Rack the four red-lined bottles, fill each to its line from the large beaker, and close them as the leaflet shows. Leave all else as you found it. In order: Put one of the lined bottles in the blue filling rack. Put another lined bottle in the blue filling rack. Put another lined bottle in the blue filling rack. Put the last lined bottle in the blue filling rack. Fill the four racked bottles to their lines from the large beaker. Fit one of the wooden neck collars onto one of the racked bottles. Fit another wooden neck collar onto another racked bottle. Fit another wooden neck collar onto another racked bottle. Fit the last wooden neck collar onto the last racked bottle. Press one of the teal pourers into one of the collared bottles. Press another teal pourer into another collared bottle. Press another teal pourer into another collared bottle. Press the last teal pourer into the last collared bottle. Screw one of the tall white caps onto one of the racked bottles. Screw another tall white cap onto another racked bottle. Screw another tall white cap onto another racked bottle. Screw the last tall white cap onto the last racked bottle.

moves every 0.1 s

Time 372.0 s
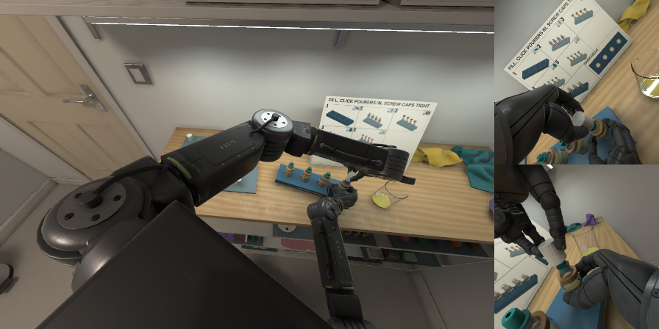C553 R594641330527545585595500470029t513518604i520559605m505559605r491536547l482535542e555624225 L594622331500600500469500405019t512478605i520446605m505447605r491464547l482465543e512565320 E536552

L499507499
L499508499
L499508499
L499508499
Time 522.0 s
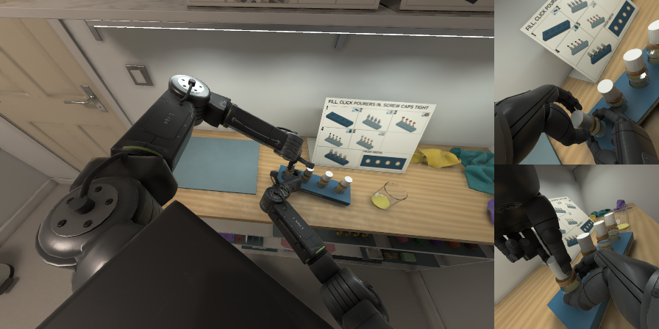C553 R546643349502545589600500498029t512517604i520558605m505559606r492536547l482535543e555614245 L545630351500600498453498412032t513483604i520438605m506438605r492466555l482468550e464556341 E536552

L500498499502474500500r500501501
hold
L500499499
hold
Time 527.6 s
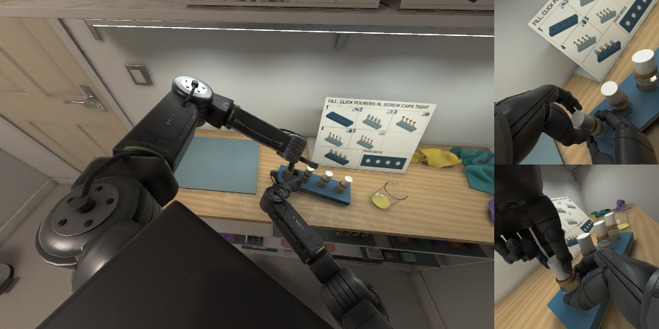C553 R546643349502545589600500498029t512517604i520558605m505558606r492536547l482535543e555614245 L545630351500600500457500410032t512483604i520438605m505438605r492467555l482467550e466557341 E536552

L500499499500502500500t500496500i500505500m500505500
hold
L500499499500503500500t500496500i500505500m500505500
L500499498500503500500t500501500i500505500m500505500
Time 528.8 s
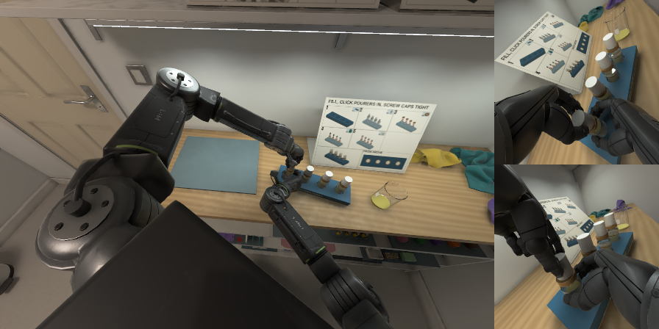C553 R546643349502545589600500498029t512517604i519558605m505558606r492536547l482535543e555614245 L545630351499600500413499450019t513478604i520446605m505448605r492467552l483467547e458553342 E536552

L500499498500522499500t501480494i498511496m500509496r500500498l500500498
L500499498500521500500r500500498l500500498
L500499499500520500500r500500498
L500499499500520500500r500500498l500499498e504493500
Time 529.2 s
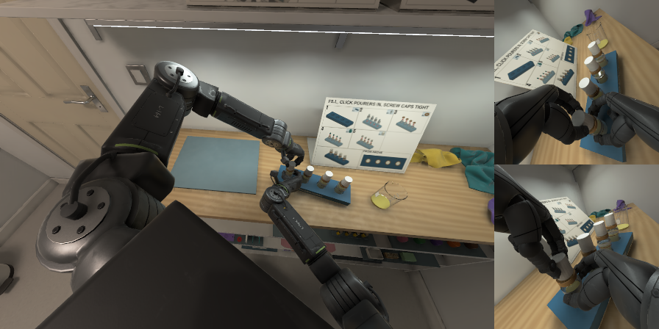C553 R546643349502545589600500498029t512517604i519558605m505558605r492536547l482535543e555614245 L545630351499600500404499471019t513479604i520446605m505447605r492467550l482467545e458549342 E536552

L500499499500520500500e502500500
L500499499500520500500e498508501
L500499499500521500500r500499499l500499499
L500499499500521499500
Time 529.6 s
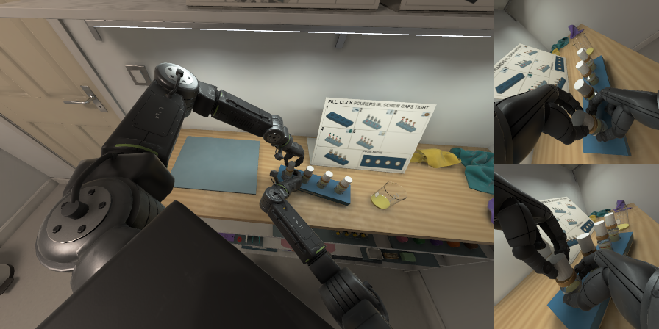C553 R546643349502545589600500498029t512516604i519558605m505558605r492536547l482535543e555614245 L545630351499600500400499492019t513478604i520446605m505447605r492466548l482466543e458550341 E536552

L500499498500521499500
L500498498500521499500
L500498498500521499500t502477492i498513496m499511495r499499499
L500498498500521499500t501480494i499512496m499509496
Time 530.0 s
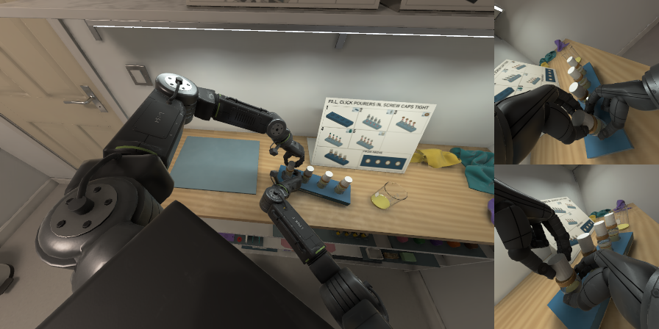C553 R546643349502545589600500498029t512516604i519558605m505558605r492536547l482535543e555614245 L545630351500600500401500513019t513478604i520445605m505447605r492465547l482465543e457555341 E536552

L500498498500521500500
L500499498500521500500t501481494r500499500
L501499498500521500500
L500499498500521500500
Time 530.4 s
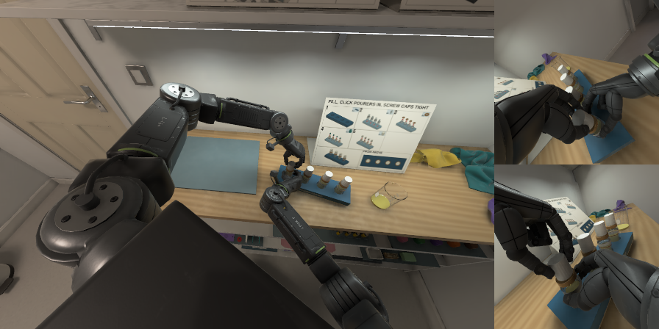C553 R546643349502545589600500498029t512516604i519557605m505558605r492536547l482535543e555614245 L545630351500600500406500535019t515478604i521445605m504448604r492465547l482465543e458560341 E536552

L500499498500521500500e513508499
L500499498500520500500t499478492i497514495m501509496r500499499
L500499498500521500500t498475490i497516494m501510495
L500499498500520500500t498472489i497518494m500511495
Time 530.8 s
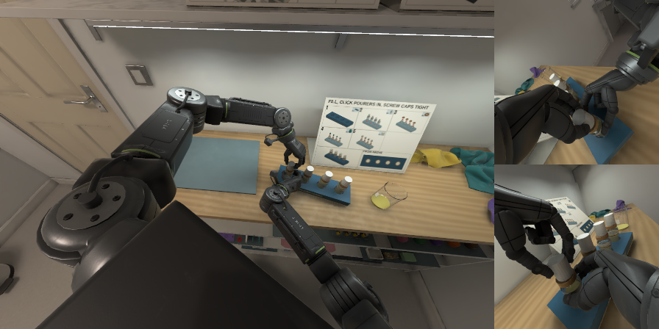C553 R546643349502545589600500497029t512516605i519557605m505558605r492536547l482535543e555614245 L545630351500600500416500554018t516478604i520445605m505448604r492464547l482465543e462562341 E536552

L500499498500521500500m500511495
L500499499500521500500t497473489i498518493
L500499499500520500500i498519493
L500499498500515500500
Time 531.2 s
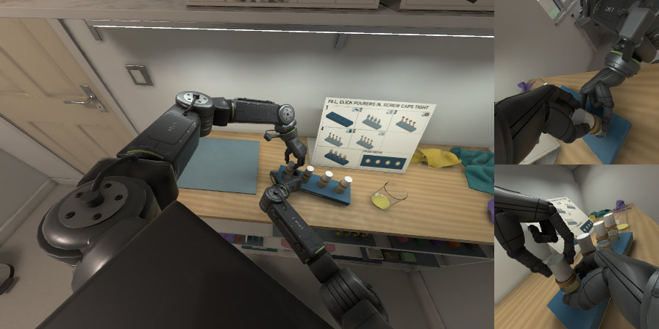C553 R546643349503545589600500497029t512516605i519557605m505557605r492536547l482535543e555614245 L545630351500600499429500570018t517477604i521444606m504449605r492464547l482465543e466565340 E536552

Rt501531489i499487496m500488495
L499498498t495473489
hold
Lt493473489
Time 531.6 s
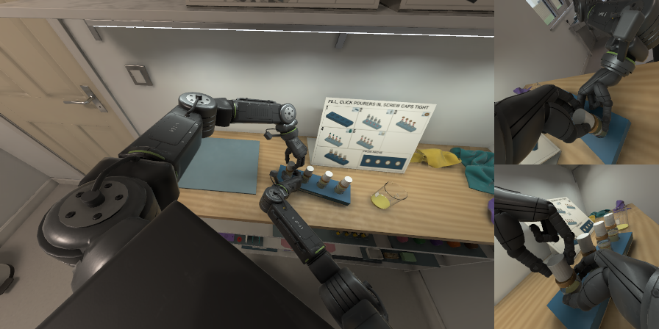C553 R546643349503545589600500497029t512515605i519557605m505557604r492536547l482535543e555614245 L545630351500600499433500574018t517477604i521445606m504449604r492464547l482465543e468565340 E536552

hold
L500499498500500500500t495479492i497514495m500508496
L500499498500496500500t498493498i499505499m500503499
L500499498500488500500t500501500i500499500m500499500
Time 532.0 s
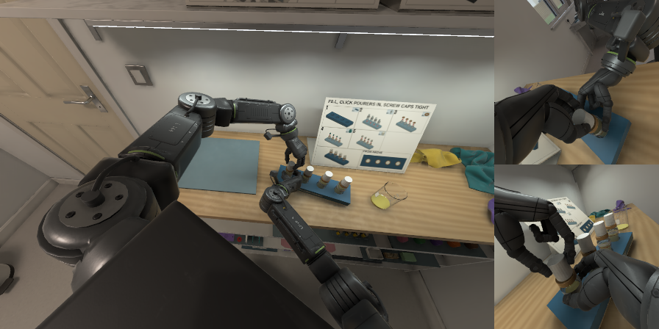C553 R546643349503545589600500497029t512516605i520557605m505557604r492536547l482535543e555614245 L545630351500600499431501572019t518478604i520444606m504449605r492464547l482465543e468565340 E536552

L499499499501469501500t500501500e477489503
L499499499501450501500t500501500i500498500m500498500
L499499499501443501500t500502500i500498500m500498500e469471504
L500499497500445499500t499505500i500495500m500493500r500501501l500500501e483464504
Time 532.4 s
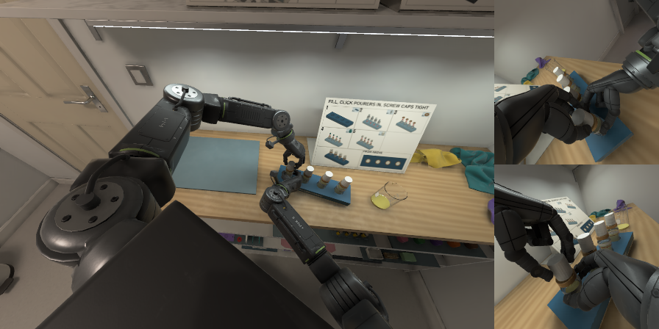C553 R546643349502545589600500498029t512516604i520557605m505558605r492536547l482535543e555614245 L545631351498600501406497533024t518480604i521441606m504445605r492464547l482465543e460560341 E536552

L501498497500451498500t497504500m501491500l501502502
L500498496499455498500t496502500i499498499m501493500r500502505l500501504e501462501
L500498496499457499500m501497500r500501504l500501503e497486501
Re498498501 L500498495499457499500t498500500m501500500e492508500
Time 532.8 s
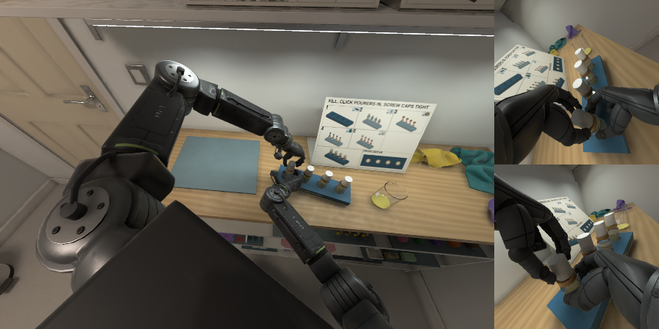C553 R546642349502545589600500498029t512516604i520558605m505558605r492536547l482535543e555614245 L545630351498600500400498491033t514483604i520438605m505438605r492466551l482467546e458549341 E536552

L501498498500457499500r500500502l500500501
L501497501501461498500l500500501
L502497501502468498500r500500502l500500501
L502498500501478498500r500500502l500500501
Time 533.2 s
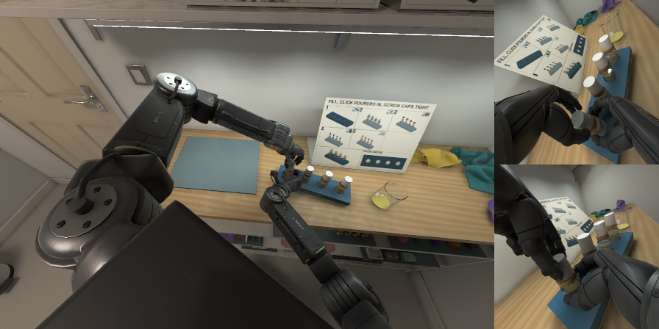C553 R546643349502545589600500498029t511516604i520558605m505558605r492536547l482535543e555614245 L545630351499600499414499449033t513483604i520438605m506438605r492466553l482467548e456555341 E536552

L501498500501488499500l501500501
L500499499r500500502l501500501
L500499499l500500501
Ll500500501
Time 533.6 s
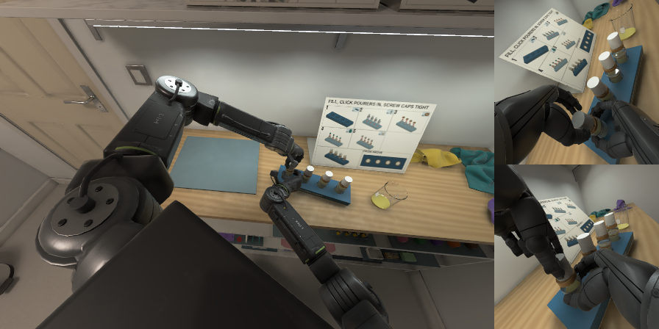C553 R546643349502545589600500498029t511516604i520558605m505558605r492536547l482535543e555614245 L545630351500600500418500443033t513483604i520438605m506438605r492466555l482467549e457556341 E536552

Ll500500501
Lt499499500m500501500
Lt499496500i500504500m500505500
L500499498500502500500t500496500
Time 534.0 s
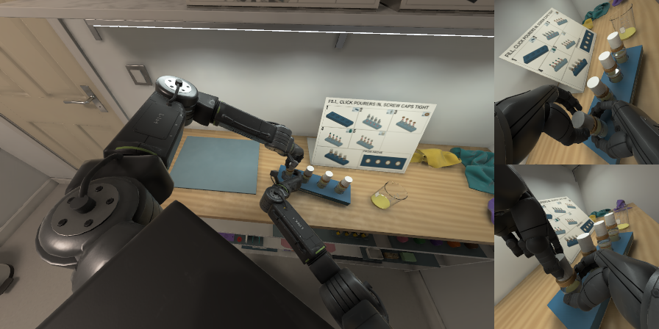C553 R546643349502545589600500498029t512517604i520558605m505558605r492536547l482535543e555614245 L545630351500600500418500443028t512481604i520440605m506441605r492466555l482467550e457556341 E536552

Lt500496500i500504500m500505500
L500499499500503500500t500501500i500504500m500505500
L500499499500503500500m500505500
L501500499500504500500i500504500m500505500
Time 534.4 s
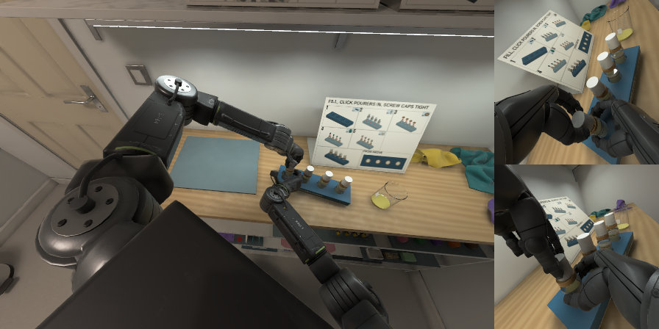C553 R546643349502545589600500498029t511517604i520558605m505558605r492536547l482535543e555614245 L545630351500600500416500445024t513482604i520444605m506446605r492466555l482467550e456556341 E536552

L500500499500507500500i500504500m500499500
L500499498500512500500i500504500
L500499498500516500500t500495500i500501500m500503499
L500499498500518500500t501485497i499505498m499509497r500500498l500500499
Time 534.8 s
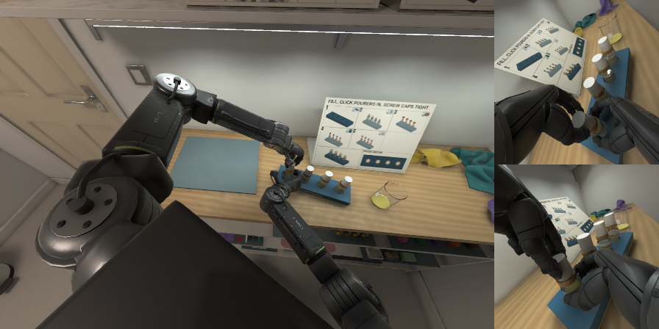C553 R546643349502545589600500498029t511517604i520558605m505558605r492536547l482535543e555614245 L545630351500600500410500456022t513481604i520446606m506447605r492466555l482467550e456555341 E536552

L500500499500519500500t501483496i499507497m499509497l501500498
L500500499500519500500t501483495i499509497m499508497r500500497e505487501
L500499499500519500500t501481494i498510497m500509496l501500498
L500499499500519500500t500480494i498511497m500510496r500500498l500500498
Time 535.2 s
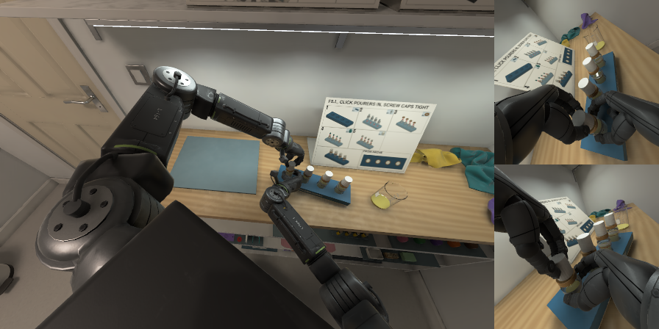C553 R546643349502545589600500498029t512517604i520558605m505558605r492536547l482535543e555614245 L545630351499600499403499475019t515479604i519445605m505448605r492466552l483467547e457552341 E536552

L500499498500520500500t499477492i498514495m500511495r500500498l500500498
L501499498500519499500t499475490i499516494m500512494r500500498l500500498
L501499498500517499500t498472489i498517494m500513494r500500498
L500499498500513500500t497472489r500500498l500499498
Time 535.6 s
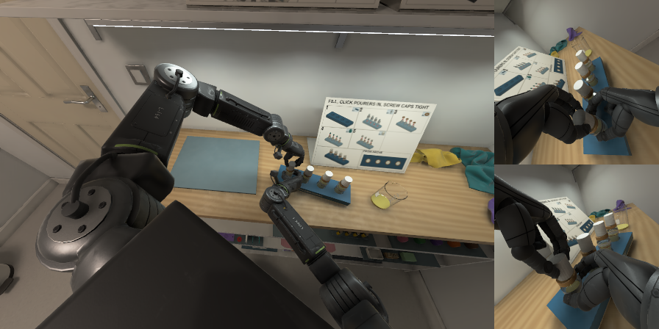C553 R546643349502545589600500497029t512517604i520558605m505558605r492536547l482535543e555614245 L545630351500600499400500494018t517478604i520445605m505449605r492466550l482467545e458550341 E536552

L500499498500510500500r500500498
L500499498500508500500t495472489r500499498
L500499498500507500500
L500499498500507500500
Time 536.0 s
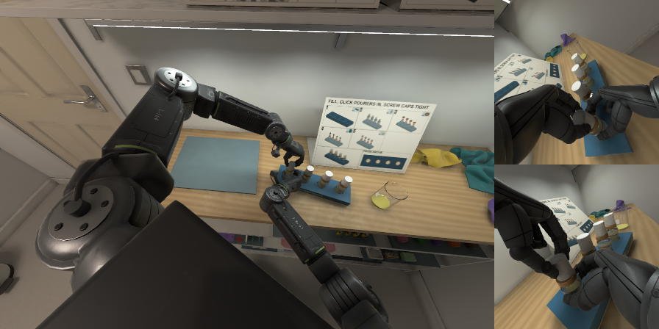C553 R546643349502545589600500497029t512516604i520558605m505558605r492536547l482535543e555614245 L545630351500600499400500502018t518478604i519445605m505449605r492465548l482466544e457552341 E536552

L500499498500507500500t493472489r499499499l500499499
L500499497500507500500
L500499497500507500500
R500499499500500500500 L500499498500499500500t491472489r500499499
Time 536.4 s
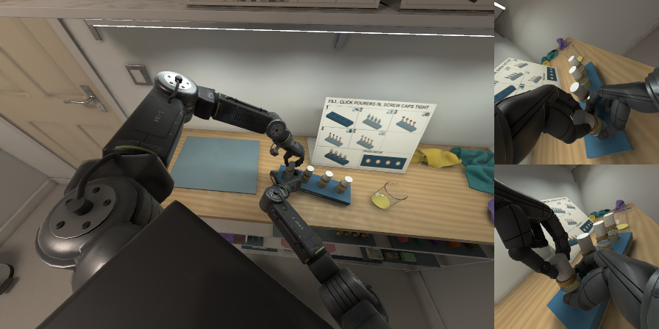C553 R546643349503545589600500497029t512516604i520558605m505558605r492536547l482535543e555614245 L545630351500600500400500509018t518478604i519445605m505449605r491464547l482465543e457554341 E536552

hold
hold
Ri499486496m500488497 Lt490472488
hold
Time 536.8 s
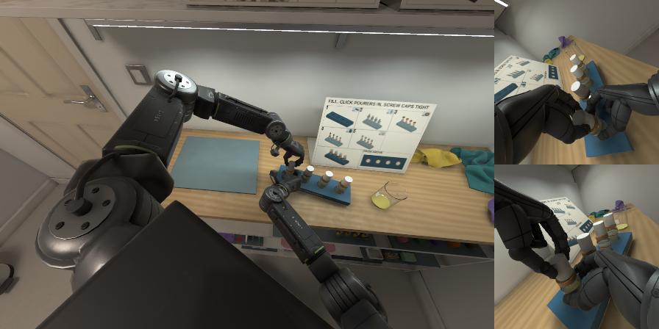C553 R546643349503545589600500496029t512516604i520558605m505558605r492536547l482535543e554614245 L545630351500600500400500505019t516478604i519445605m505449605r491464547l482465543e457554341 E536552

Rt501524493i499489497m500491497 Lt496479493i499513496m500510495
R500499498t500508499i499496499m500497499 Lt498493499i500504499m500504499
R500499497t500499500i499500500m500500499e505498502 L500498498t501500500i500499500m500499500
R500498496t500499500i500501500m500501500 L500497498t500501500i500499500
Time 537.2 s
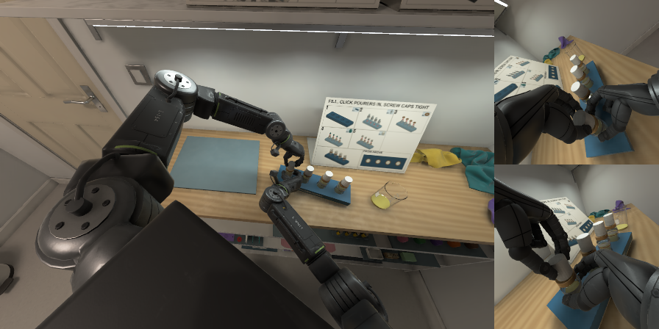C553 R546643349503545589600500497032t512514605i519559605m505559605r492536547l482535543e555614245 L545630351500600500400500505022t518480605i519444606m505448605r491464547l482465543e457554341 E536552

R500497494t500499500i500502500m500502500 L500495498t499501500i500498500m500497500
R500494489t500499500i500502500m500502500 L500490498t499502500i500498500m500497500
R500490482t500495499i500506500m500506500r500499501l500500501 L501483499t498505500i500495500m500493500r500501501l500500501
R499485470500498500500t500493499i500510500m500509500r500500503l500499503 L502473503t497507500i500492500m500489500
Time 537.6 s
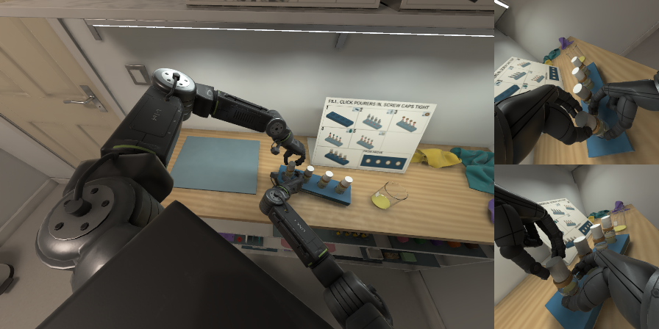C553 R546641346503545589600500497040t512511604i520563605m505564605r492536548l482535544e557615243 L545627351500600499400500505030t516484605i519440606m505443605r492464547l482465543e456553341 E536552

R497478459500496500500t500495500i500508500r500498505l500499502e513518463 L504464509t497504500i501494500r500502505l500502504
R491471451500492500500t500499500i500504500r500499503l500499504e505523450 L509461520r500501504l501503504
R485465448501489500500r500498503e494525442 L513462530t498499500l501501504
R480461448501487500500r500499503l501499503e484524440 L517465538r500500502l501500503
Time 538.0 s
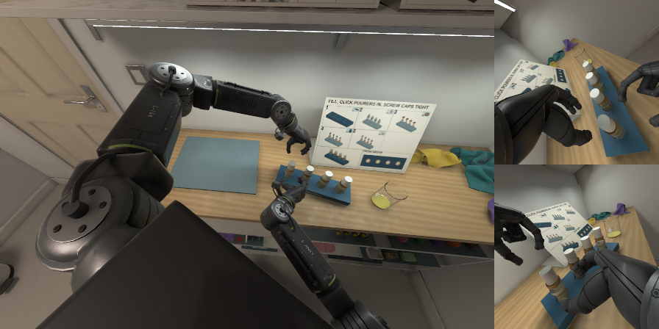C553 R543634334496546589600501504049t512508604i520569605m505569605r492534552l482533548e559621230 L548617356500600500400500505039t514487605i520435606m505435605r492466551l482467547e456550341 E536552

R477460450501487500500l501499502e476520442 L517469542l500500502
R478463455501488499500r500500502l500500501e475515449 L517473539r500500502
R480467461502489499500l500500501e476510457 L514476534l500500501
R485474470502492499500r500500501e478506466 L511481526r500500502
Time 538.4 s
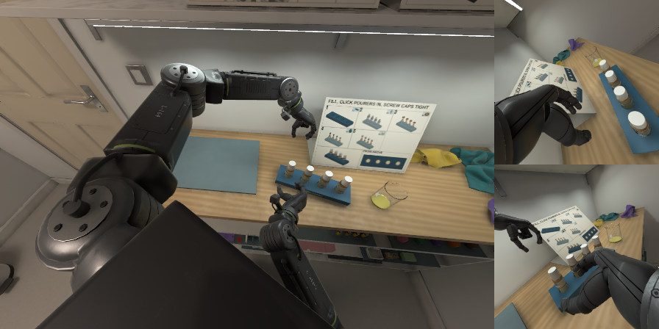C553 R535623320484546588598501518048t512509604i520569605m505569605r492533555l482533549e553627214 L553609369500600499400500506038t513486605i520435606m505435605r492466554l482467549e464550342 E536552

R489480477501494500500e485504476 L509486519
R493488486501496500500e491502486 L506491511
R496493492
R499497496
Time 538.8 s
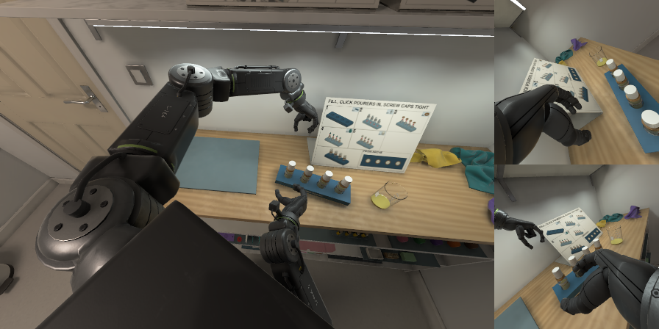C553 R532618314479545587597500523048t512509604i520569605m505569605r492533555l482533550e549627208 L555605374500600499400500505038t513486605i520435606m505435605r492466555l482467550e468550341 E536552

hold
hold
hold
hold
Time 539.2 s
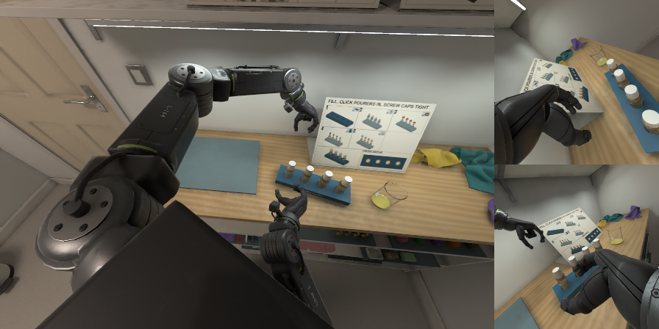C553 R532618314479545587597500523048t512509604i520569605m505569605r492533555l482533550e549628208 L555605374500600499400500505038t513486605i520435606m505435605r492466555l482467550e468550341 E536552

hold
hold
hold
hold
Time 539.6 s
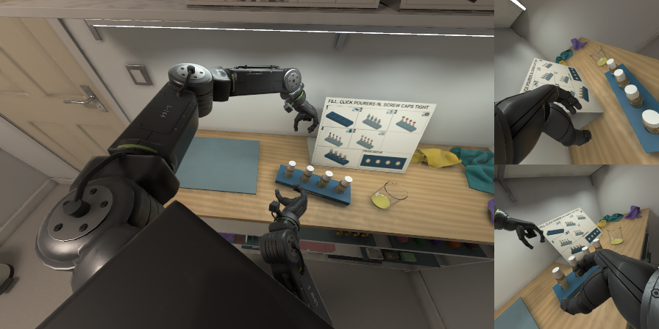C553 R532618314479545587597500523048t512509604i520569605m505569605r492533555l482533550e549628208 L555605374500600499400500505038t513486605i520435606m505435605r492466555l482467550e468550341 E536552

done
